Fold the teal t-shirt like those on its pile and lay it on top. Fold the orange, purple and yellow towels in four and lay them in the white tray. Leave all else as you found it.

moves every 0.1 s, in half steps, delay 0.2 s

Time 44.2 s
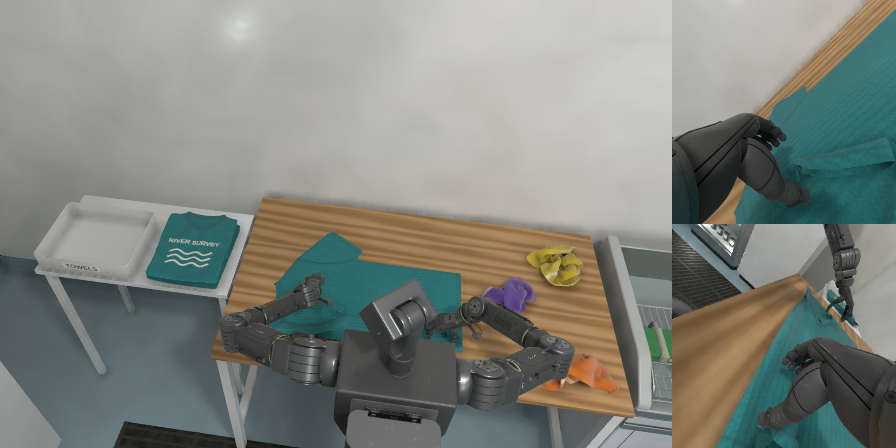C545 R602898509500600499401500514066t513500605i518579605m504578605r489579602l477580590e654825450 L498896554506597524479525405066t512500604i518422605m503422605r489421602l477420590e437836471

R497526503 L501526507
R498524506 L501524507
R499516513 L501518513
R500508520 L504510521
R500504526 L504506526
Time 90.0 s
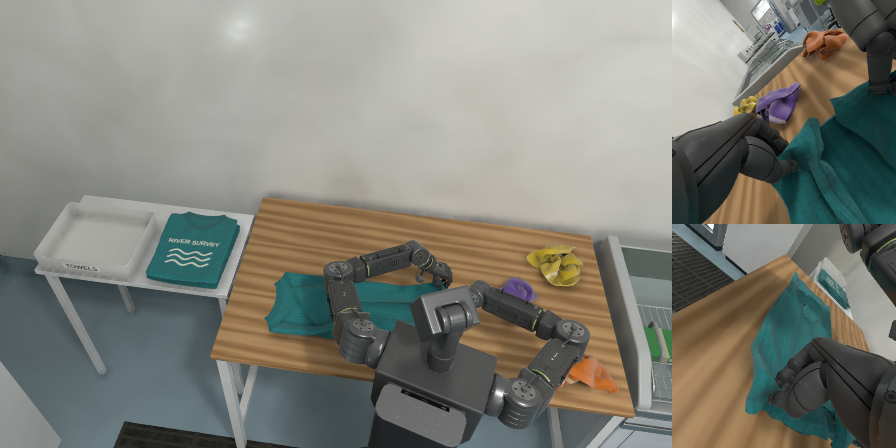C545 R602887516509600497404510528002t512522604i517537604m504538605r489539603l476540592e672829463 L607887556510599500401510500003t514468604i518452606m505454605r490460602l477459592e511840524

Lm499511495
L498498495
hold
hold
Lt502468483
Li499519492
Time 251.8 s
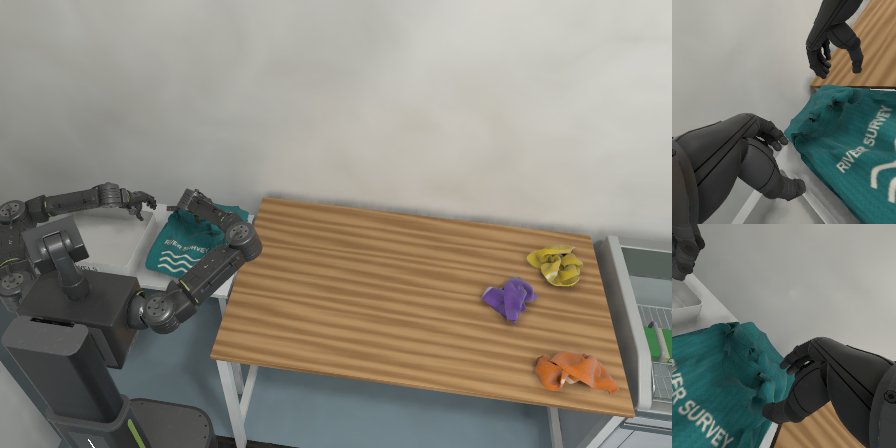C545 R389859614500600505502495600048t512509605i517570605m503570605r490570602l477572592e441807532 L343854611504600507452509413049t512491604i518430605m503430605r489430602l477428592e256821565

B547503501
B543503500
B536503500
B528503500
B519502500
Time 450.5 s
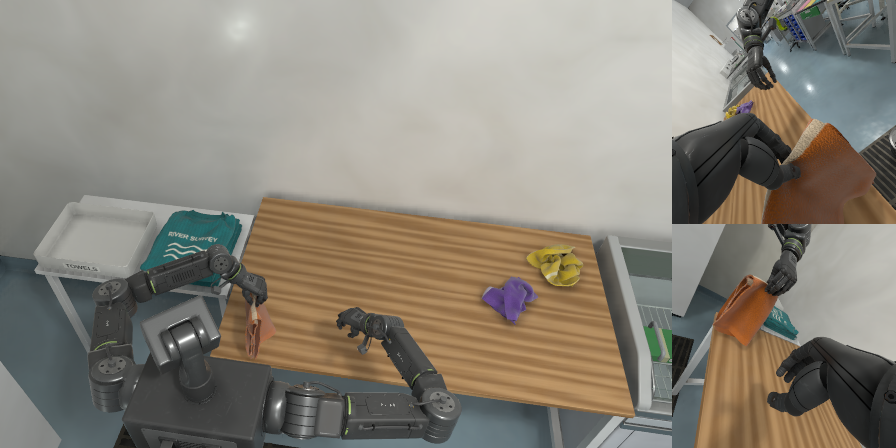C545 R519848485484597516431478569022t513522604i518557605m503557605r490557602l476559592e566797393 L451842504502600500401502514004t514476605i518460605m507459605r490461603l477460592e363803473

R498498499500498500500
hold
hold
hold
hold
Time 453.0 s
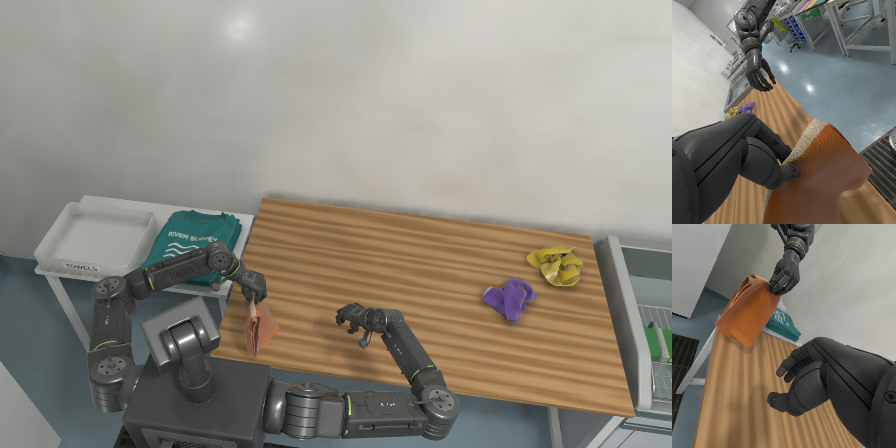C545 R518846485484598514429479567022t513522604i518557605m503557605r490557602l476559592e566798395 L451840504502600500401502514004t514476605i518460605m507459605r490461603l477460592e362800473

R497494497e499492502 L497494497e502492501
R497478497e499478502 L497478497e502478501
R499460497e499460502 L497460497e502460501
R499444497e501448503 L496444498e502444501
R499438497e501442503 L496436498e501438503
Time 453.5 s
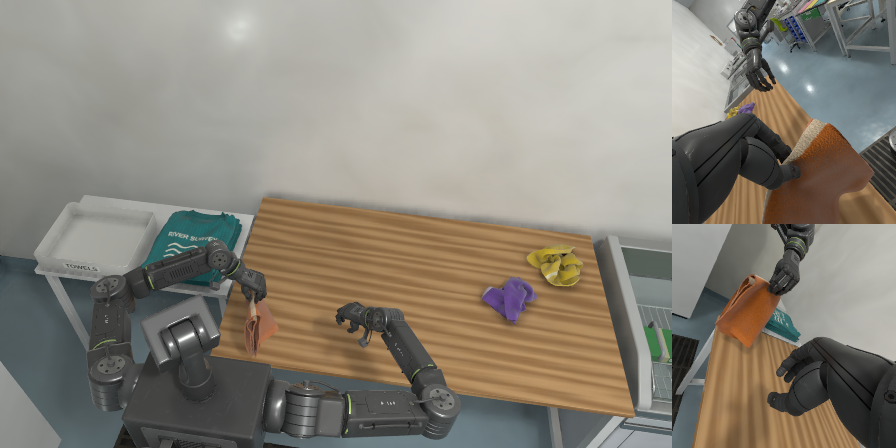C545 R518844485484598514429479567022t513522604i518557605m503557605r490557602l476559592e566796395 L451838504502600500401502514004t514476605i518460605m507459605r490461603l477460592e362799473

R496438498e501444503 L498438499e503440503
R496448498e498450504 L499448497e504448502
R498466499e498460504 L499468497e503458499
hold
hold
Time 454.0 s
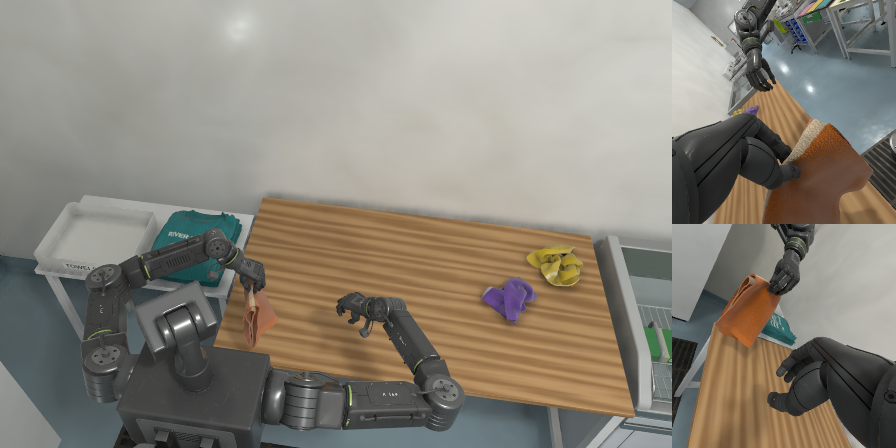C545 R518832485484598514429479567022t513522604i518557605m503557605r490557602l476559592e566785395 L451826504502600500401502514004t514476605i518460605m507459605r490461603l477460592e362788473

hold
hold
hold
B500502500
R497500497 B501507500
B502515500
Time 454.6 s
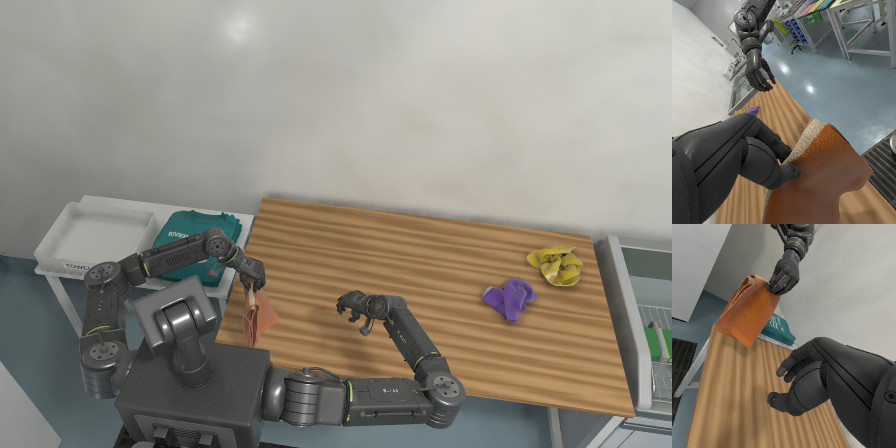C545 R518831485484598514429479567022t513522604i518557605m503557605r490557602l476559592e566782395 L451825504502600500401502514004t514476605i518460605m507459605r490461603l477460592e362785473

B504523500
B505531500
B506539500
L494500500 B507546500
B508551500
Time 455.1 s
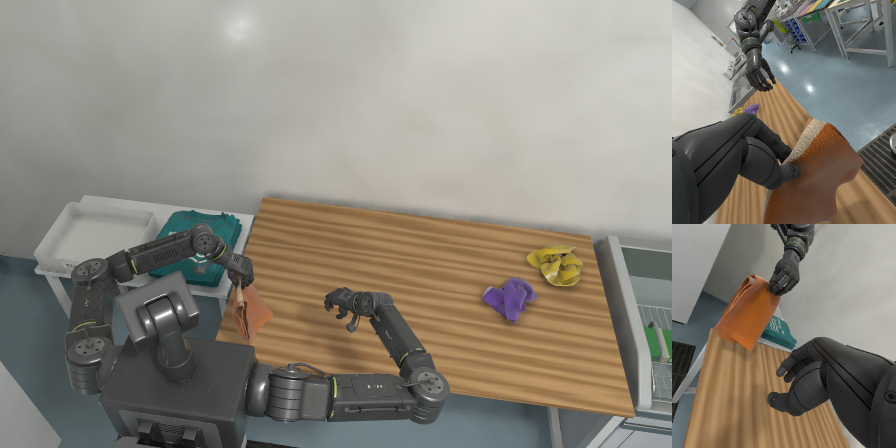C545 R507831489484598514429479567022t513522604i518557605m503557605r490557602l476559592e556782398 L440825507502600500401502514004t514476605i518460605m507459605r490461603l477460592e353785476

B508556500
B509561501
B510565501
B510567500
B510568500
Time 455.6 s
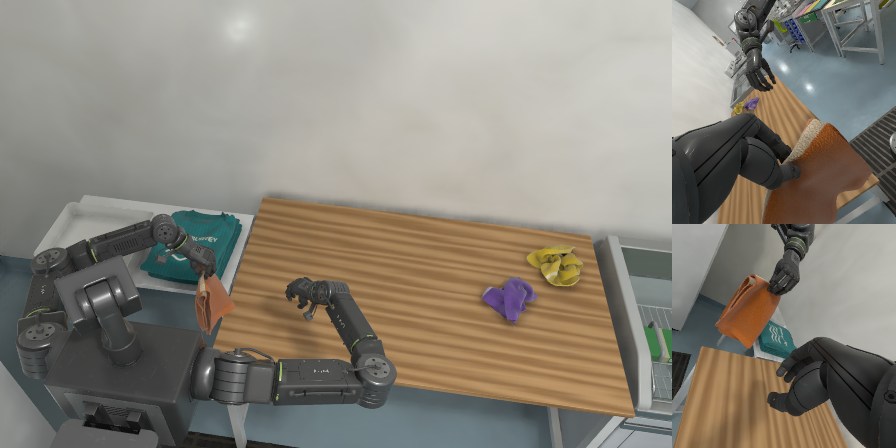C545 R478831498484598514429479567022t513522604i518557605m503557605r490557602l476559592e528782407 L410825516502600500401502514004t514476605i518460605m507459605r490461603l477460592e325785484

B510569500
B511568500
B510566500
B510563500
B509560500
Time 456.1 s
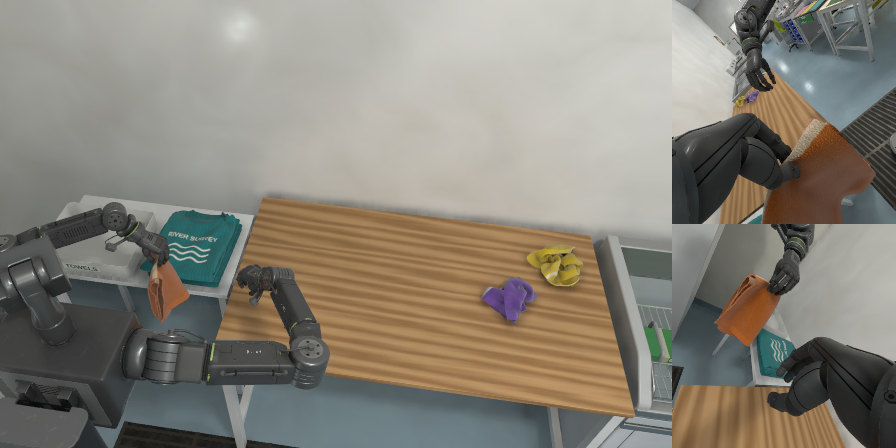C545 R441831509485598514429479567022t513522604i518557605m503557605r490557602l476559592e492782418 L373825527502600500401502514004t514476605i518460605m507459605r490461603l477460592e289785495

B508556500
B507550500
B507544500
B506537501
B505529500
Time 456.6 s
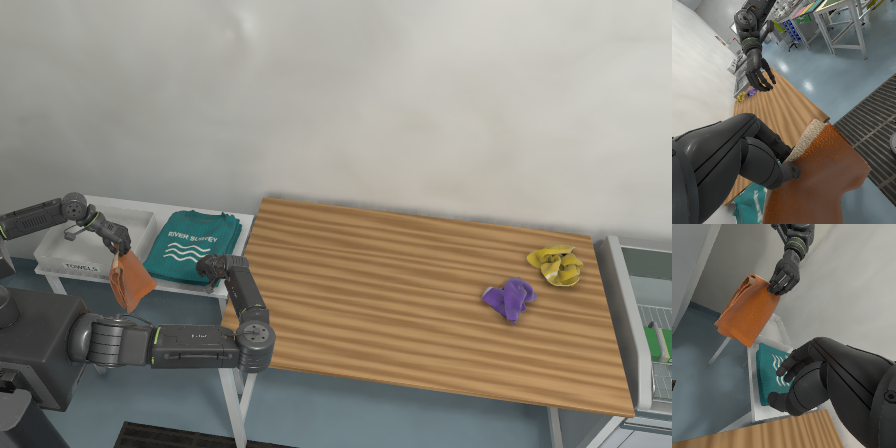C545 R411831518485598514429479567022t513522604i518557605m503557605r490557602l476559592e461782427 L343825536503600500401502514004t514476605i518460605m507459605r490461603l477460592e258785505

B503521500
B502513500
B501506500
B505502500
B512503500
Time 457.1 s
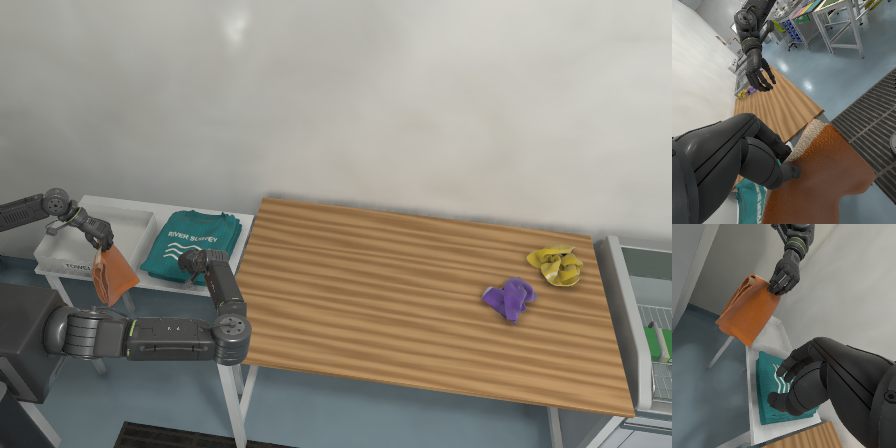C545 R399831522485598514429479567022t513522604i518557605m503557605r490557602l476559592e447782431 L331825540503600500401502514004t514476605i518460605m507459605r490461603l477460592e244785509

B521507500
B529510500
B537512501
B543513501
B547515500
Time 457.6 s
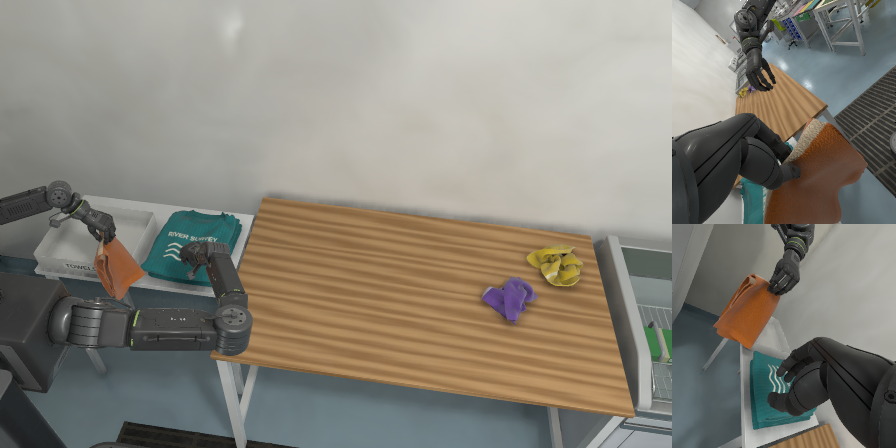C545 R398831532484598514429479567022t513522604i518557605m503557605r490557602l476559592e445783440 L330825550502600500401502514004t514476605i518460605m507459605r490461603l477460592e242785518

B550516500
B551516500
B551516500
B549515501
B547515501
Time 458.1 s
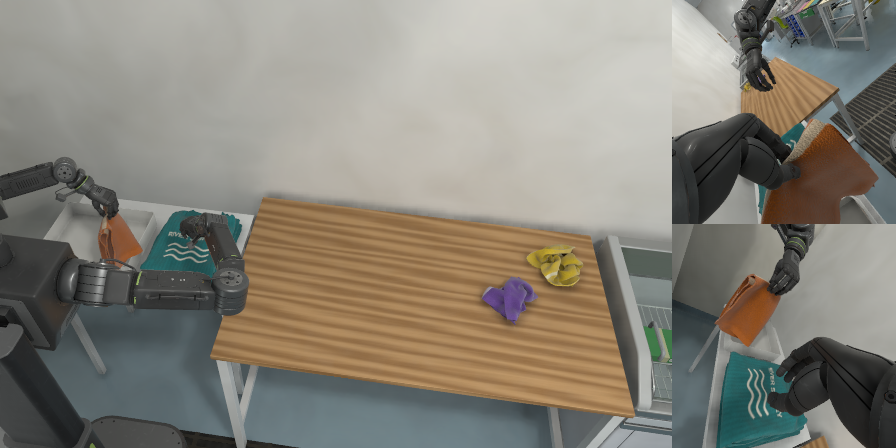C545 R393831560484598514429479567022t513522604i518557605m503557605r490557602l476559592e441782467 L325825578502600500401502514004t514476605i518460605m507459605r490461603l477460592e238785544

B542513500
B536511500
B529509500
B521506500
B512502500
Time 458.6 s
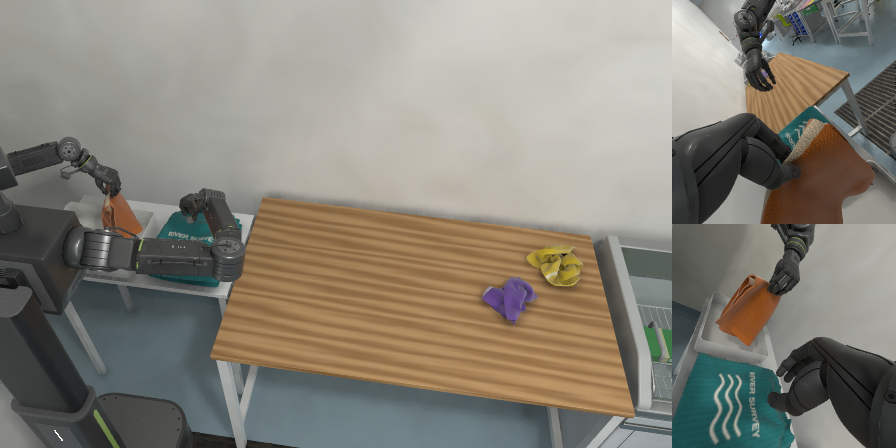C545 R388831585485598514429479567022t513522604i518557605m503557605r490557602l476559592e437782492 L320825603502600500401502513004t514476605i518460605m507459605r490461603l477460592e233785569

hold
hold
hold
hold
hold
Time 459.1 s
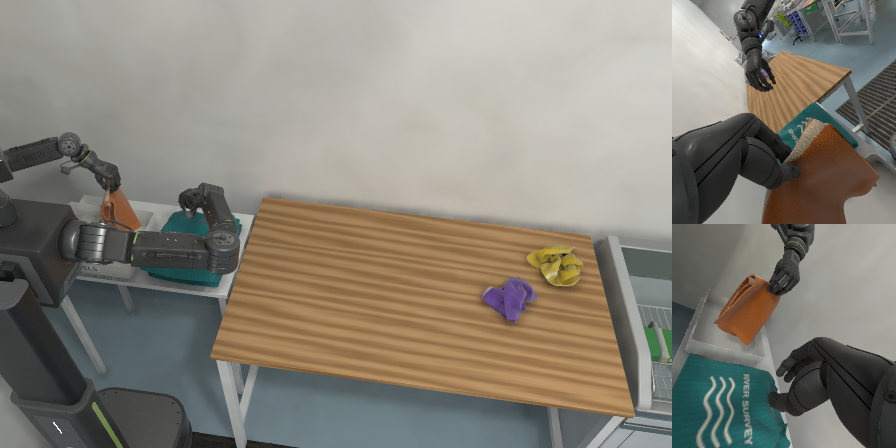C545 R387831588484598514429479567022t513522604i518557605m503557605r490557602l476559592e436782498 L320825606502600500401502513004t514476605i518460605m507459605r490461603l477460592e233785576

hold
hold
hold
hold
hold
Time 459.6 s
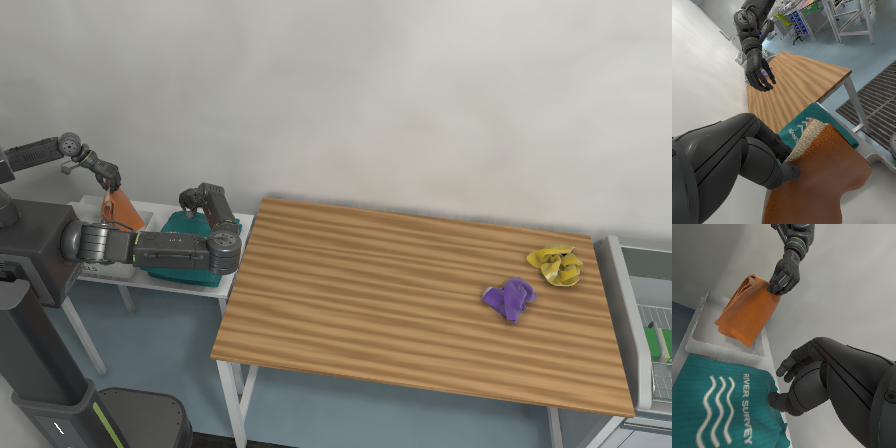C545 R387831589485598514429479567022t513522604i518557605m503557605r490557602l476559592e436782498 L320825607502600500401502513004t514476605i518460605m507459605r490461603l477460592e234785576

hold
hold
hold
hold
hold
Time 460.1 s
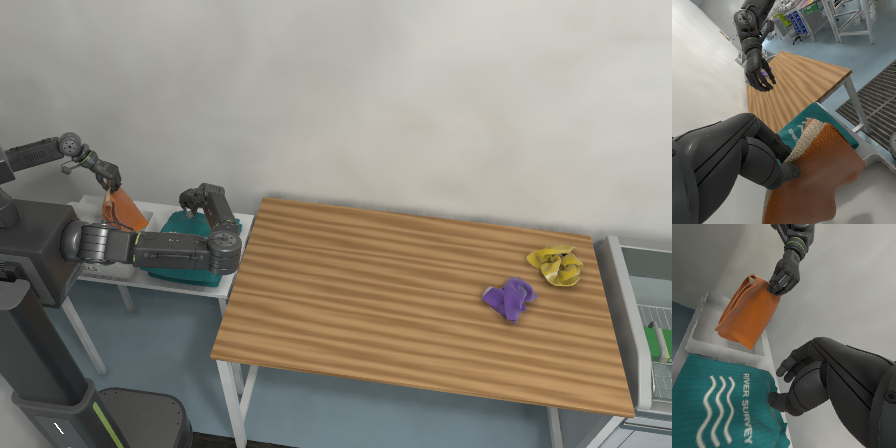C545 R387831589485598514429479567022t513522604i518557605m503557605r490557602l476559592e436782498 L320825607502600500401502513004t514476605i518460605m507459605r490461603l477460592e234785576

hold
hold
hold
hold
hold
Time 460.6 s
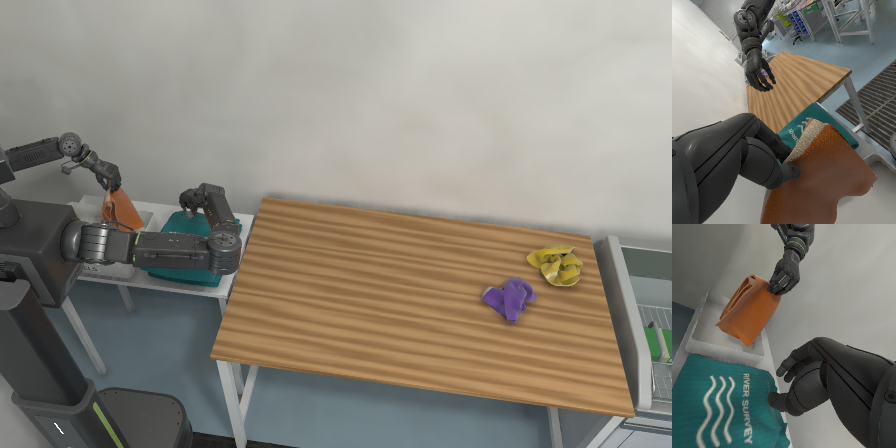C545 R387831589485598514429479567022t513522604i518557605m503557605r490557602l476559592e436782498 L320825607502600500401502513004t514476605i518460605m507459605r490461603l477460592e234785576

hold
hold
hold
hold
hold
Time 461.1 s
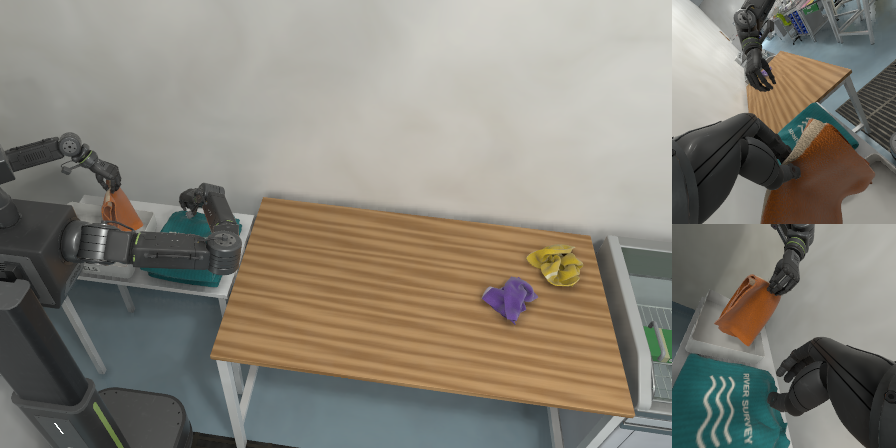C545 R387831589485598514429479567022t513522604i518557605m503557605r490557602l476559592e436782498 L320825607502600500401502513004t514476605i518460605m507459605r490461603l477460592e234785576

hold
hold
hold
hold
hold
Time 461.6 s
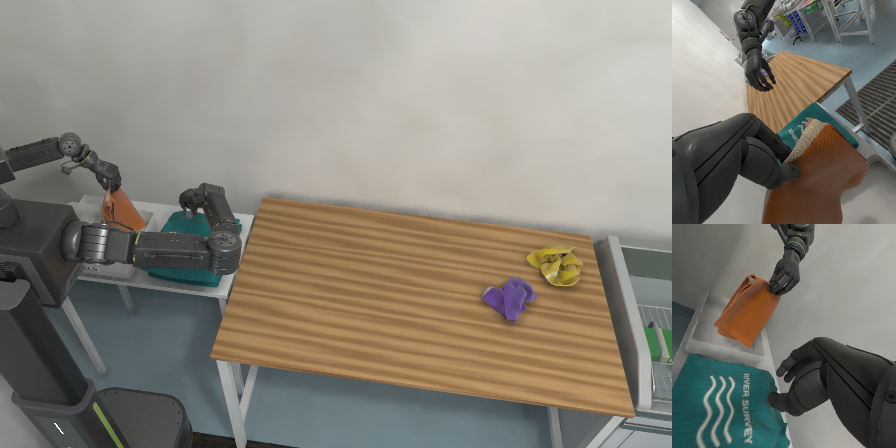C545 R387831589485598514429479567022t513522604i518557605m503557605r490557602l476559592e436782498 L320825607502600500401502513004t514476605i518460605m507459605r490461603l477460592e234785576

hold
hold
hold
hold
hold
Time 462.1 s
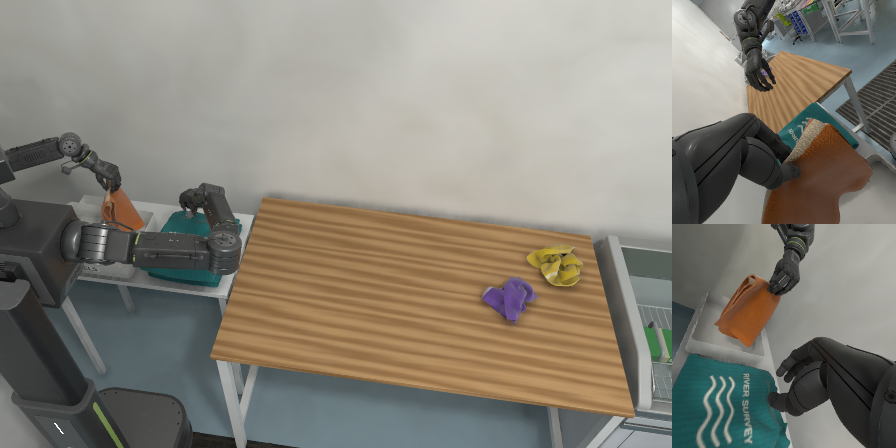C545 R387831589485598514429479567022t513522604i518557605m503557605r490557602l476559592e436782498 L320825607502600500401502513004t514476605i518460605m507459605r490461603l477460592e234785576

hold
hold
hold
hold
hold
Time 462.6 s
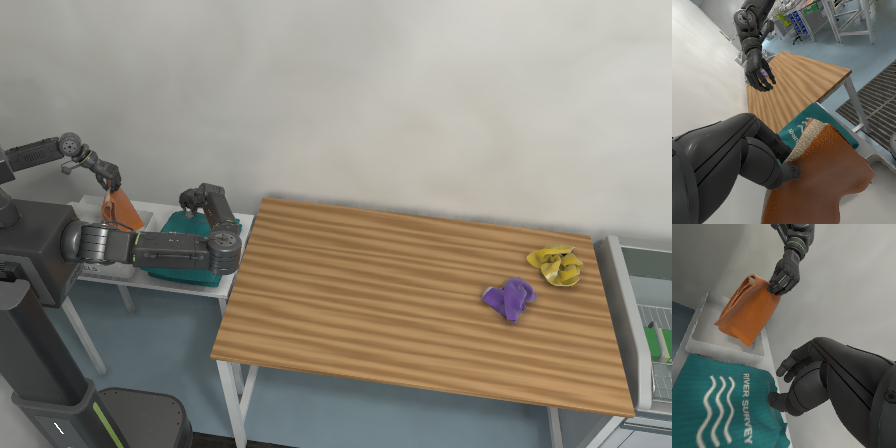C545 R387831589485598514429479567022t513522604i518557605m503557605r490557602l476559592e436782498 L320825607502600500401502513004t514476605i518460605m507459605r490461603l477460592e234785576

hold
hold
hold
hold
hold
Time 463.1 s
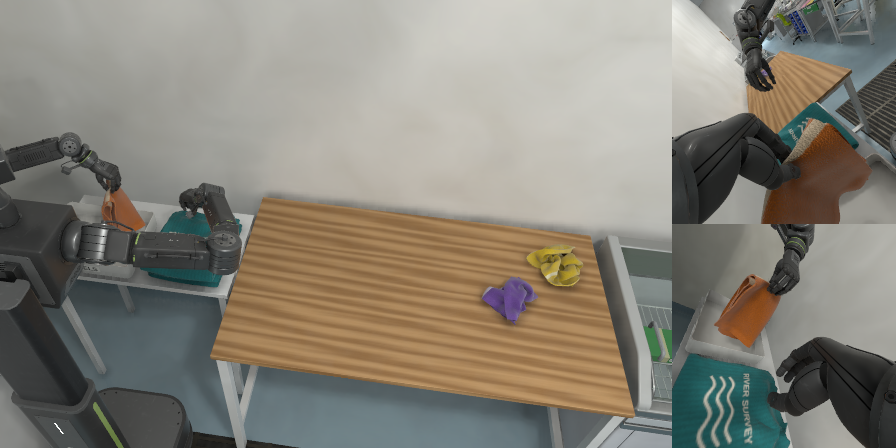C545 R387831589485598514429479567022t513522604i518557605m503557605r490557602l476559592e436782498 L320825607502600500401502513004t514476605i518460605m507459605r490461603l477460592e234785576

hold
L490502504500488500500
L476502512501476498500
L464502518501468498500
L459502520501466498500
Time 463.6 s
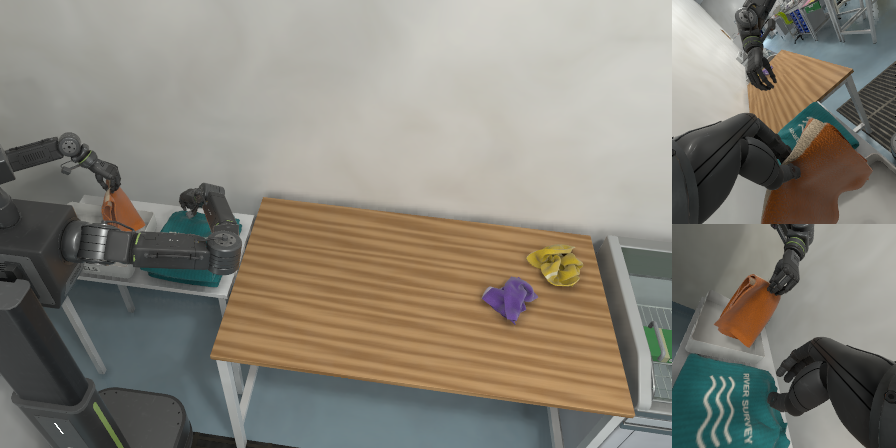C545 R387831589485598514429479567022t513522604i518557605m503557605r490557602l476559592e436782498 L319825607502600500401502510004t514476605i518460605m507459605r490461603l477460592e233785576

L458504522501464498500
L458504522501464498500
L460504522501462498500
L459502520503464499500
L459502520503464499500
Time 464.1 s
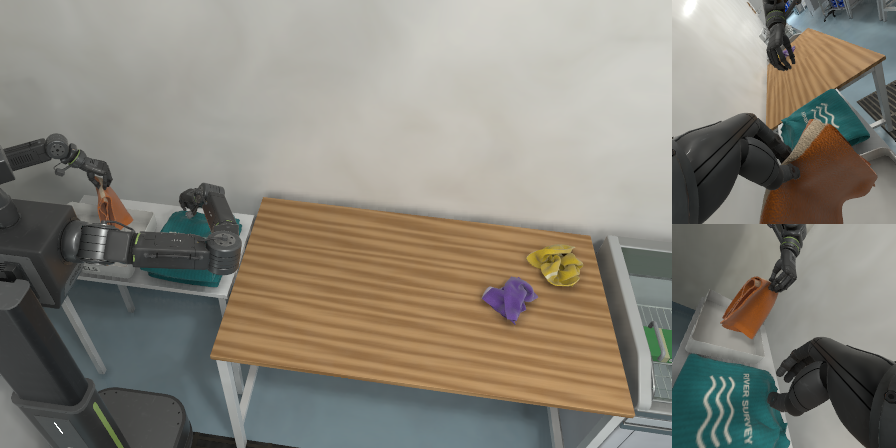C545 R387831589485598514429479567022t513522604i518557605m503557605r490557602l476559592e436782498 L310825612504600501401504486004t513476605i518460605m507459605r490461603l477460592e225785573

L459502520501464498500
L458504522501462498500
L460504522501462498500
L461502521501464498500
L461502521503464499500e465490479
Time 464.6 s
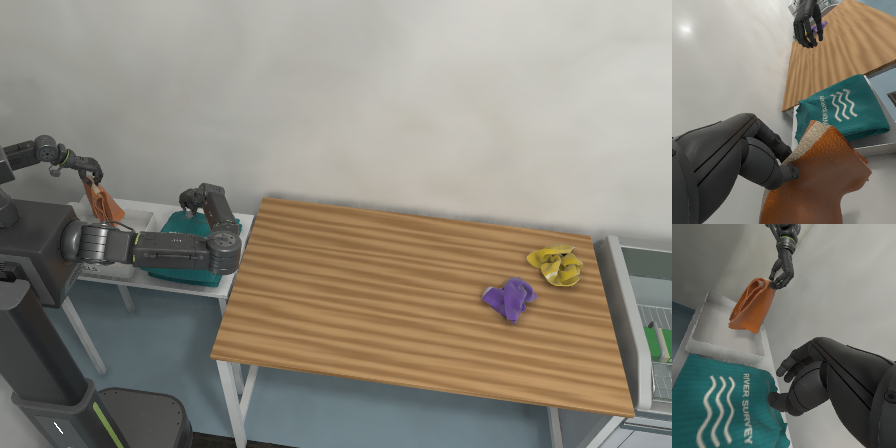C545 R387831589485598514429479567022t513522604i518557605m503557605r490557602l476559592e436782498 L301826617505600503408506461003t513476605i518461605m507459605r490460603l477460592e217784569

L459502520503464499500
L459504520501464498500
L459504520501464498500
L461504521501462498500
L460502522501462498500
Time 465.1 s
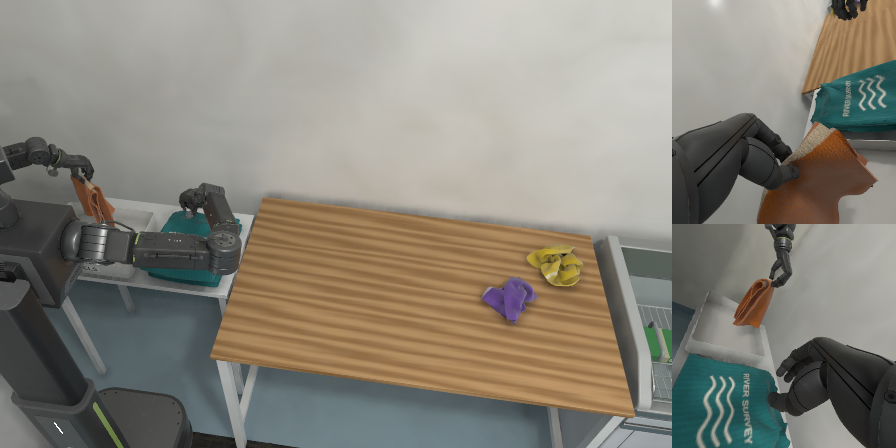C545 R387831589485598514429479567022t513522604i518557605m503557605r490557602l476559592e436782498 L293826622505600505421507439003t512476605i518461605m507459605r489460603l477460592e212783565

L458502522501462498500
L459502520503464499500
L459504520502464501500
L460508524502462501500
L458514528500462500500
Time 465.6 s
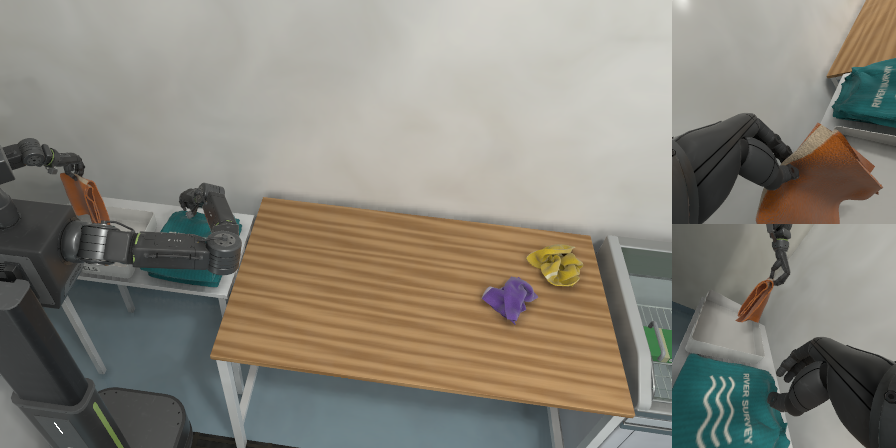C545 R387831589485598514429479567022t513522604i518557605m503557605r490557602l476559592e436782498 L284827627505600507440509420003t512476605i518461604m507459605r489460603l477460592e208784562

L457518530500462500500
L456518532500462500500
L456518532502462501500
L456518532502462501500
L456520532502460501500
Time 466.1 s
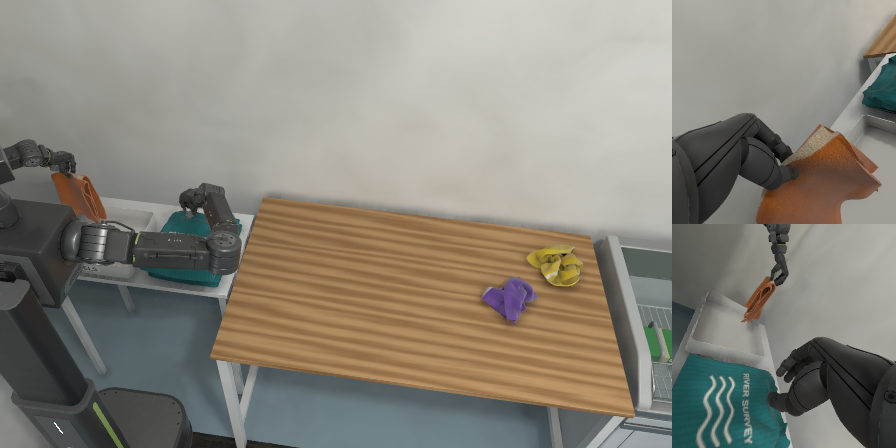C545 R387831589485598514429479567022t513522604i518557605m503557605r490557602l476559592e436782498 L275830633503600508463508407003t512476605i518461604m507459605r489460603l477460592e207785561

L459518531500462500500e500500500
L472514521500472500500
hold
hold
L501500498
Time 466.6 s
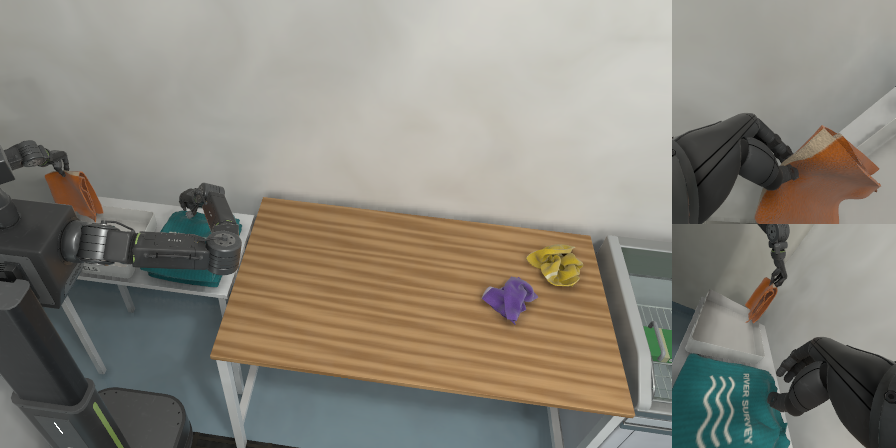C545 R387831589485598514429479567022t513522604i518557605m503557605r490557602l476559592e436782498 L267833640502600508487509401003t511476605i518461604m507459605r489460603l477460592e208786561

hold
hold
hold
hold
L506500496
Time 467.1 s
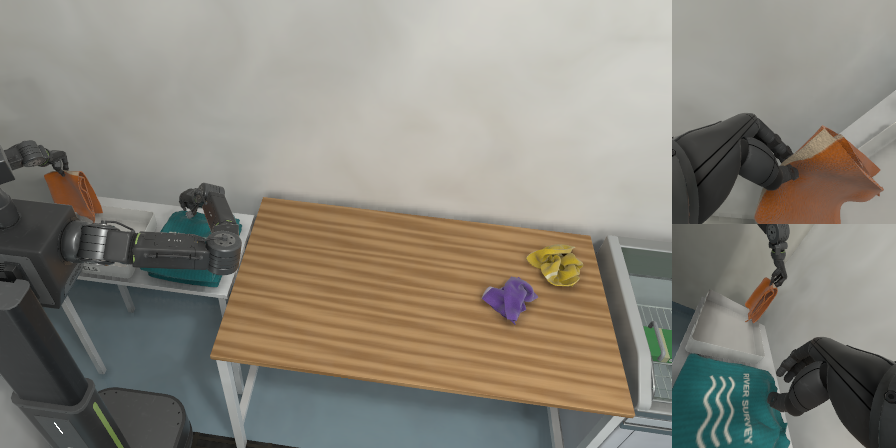C545 R387831589485598514429479567022t513522604i518557605m503557605r490557602l476559592e436782498 L266833640501600509488509401003t511476605i518461604m507459605r489459603l477460592e208786562

hold
L506500496
hold
hold
hold
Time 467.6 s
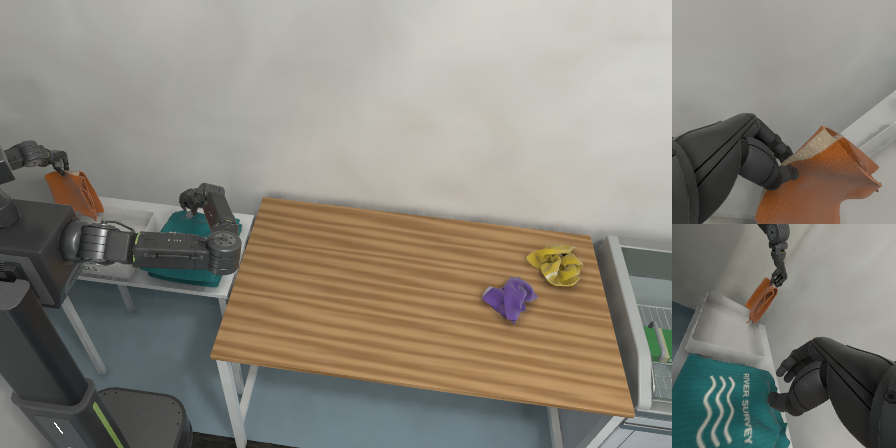C545 R387831589485598514429479567022t513522604i518557605m503557605r490557602l476559592e436782498 L267833640501600509488509401003t511476605i518461604m507459605r489459603l477460592e209786562

hold
hold
hold
hold
hold
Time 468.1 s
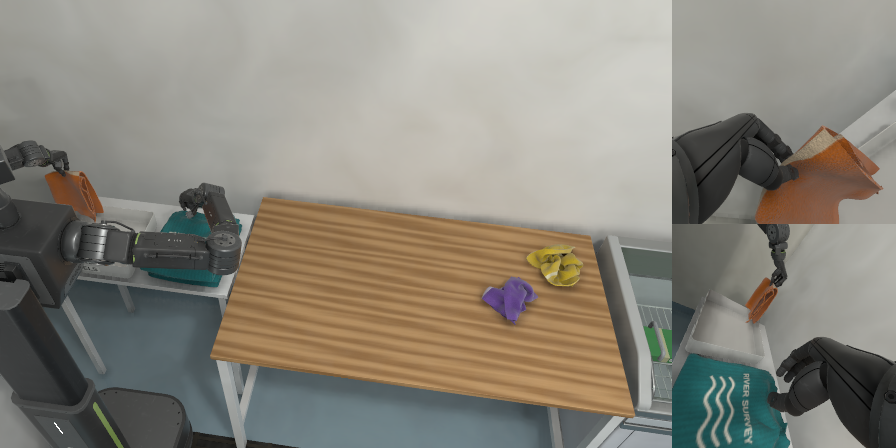C545 R387831589485598514429479567022t513522604i518557605m503557605r490557602l476559592e436782498 L267833640501600509488509401003t511476605i518461604m507459605r489459603l477460592e209787562

hold
hold
hold
hold
hold
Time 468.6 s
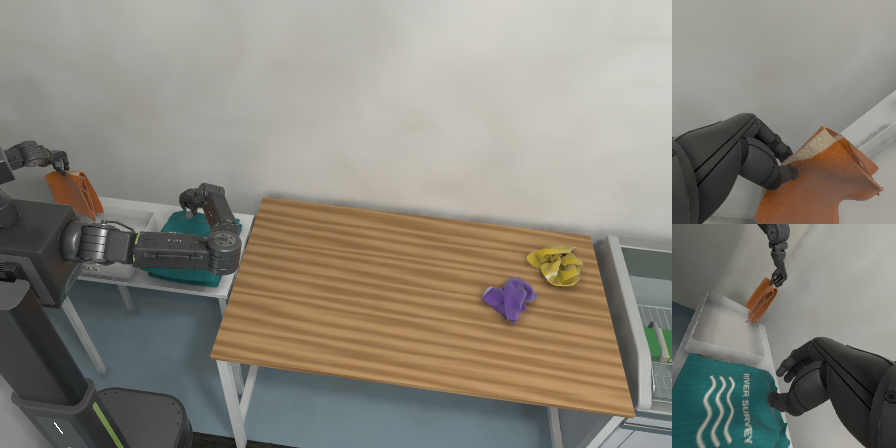C545 R387831589485598514429479567022t513522604i518557605m503557605r490557602l476559592e436782498 L267833640501600509488509401003t511476605i518461604m507459605r489459603l477460592e209787562

hold
hold
hold
hold
hold
hold
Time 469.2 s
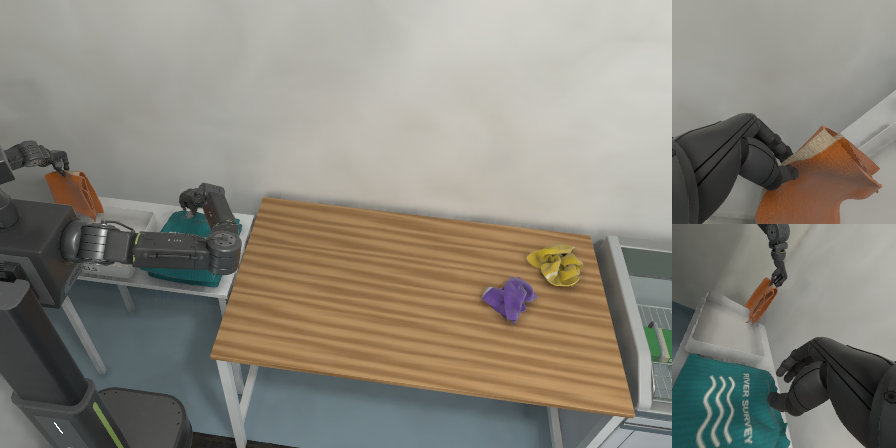C545 R387831589485598514429479567022t513522604i518557605m503557605r490557602l476559592e436782498 L267833640501600509488509401003t511476605i518461604m507459605r489459603l477460592e209787562

hold
hold
L506516502502500501500
L508532508504500500500
L510544513504500500500
L510550513506500500500
